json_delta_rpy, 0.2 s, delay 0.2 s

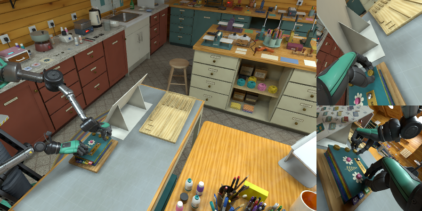R 482 79 81, 39 19 -90, 80 43 43, 3, tips 15 38 123, 23 56 126, 6 56 126, -10 40 66, -21 39 60. L 564 215 78, 1 0 -100, -13 -99 0, 17, tips 14 -30 125, 24 -61 126, 6 -65 126, -10 -40 66, -21 -39 60. Base. Camera 990 -572 977, -12 78 -61, 99 16 1

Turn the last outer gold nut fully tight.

{"right": {"grip": 0.20, "thumb": {"thumb_x": 0.4, "thumb_y": 1.2, "thumb_z": 1.0}}, "left": {"position": {"x": 1.1, "y": -0.4, "z": 0.3}, "rotation": {"roll": -0.4, "pitch": 0.3, "yaw": -10.2}, "grip": 0.07, "thumb": {"thumb_x": -0.3, "thumb_y": -1.9, "thumb_z": -1.7}, "index": {"index_x": -0.8, "index_y": 4.9, "index_z": -0.7}, "middle": {"middle_x": 0.0, "middle_y": 3.2, "middle_z": -0.7}}}
